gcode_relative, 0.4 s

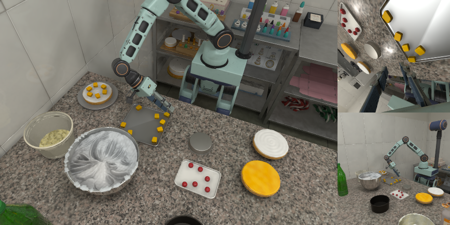R 418 -115 971, -16 66 -73, -28 -74 -61, 40. Base. Camera 1096 137 1784, -61 -22 -76, -37 93 3

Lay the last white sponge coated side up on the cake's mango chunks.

G91 G1 X10.0 Y98.5 Z-2.8 A9.8 B-2.6 C9.4 S39.8
